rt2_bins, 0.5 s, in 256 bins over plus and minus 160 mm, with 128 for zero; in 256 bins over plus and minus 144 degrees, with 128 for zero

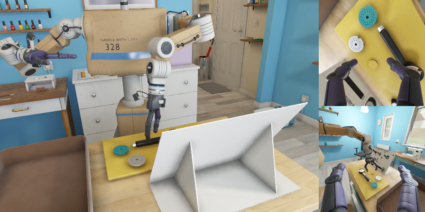R 359 -218 357, 32 95 -7, 95 -32 3, 126, tips 0 -74 146, 0 74 147. L 485 114 98, 18 -14 -97, -94 28 -21, 72, tips 0 45 146, 0 -44 146. Base. Camera 1210 140 501, -92 1 -38, 2 100 -4

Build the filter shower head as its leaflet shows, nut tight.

0 128 128 128 128 128 128 0 128 128 128 128 128 128 151 64 126 113 132 164 109 128 128 128 128 128 128 128 128 128
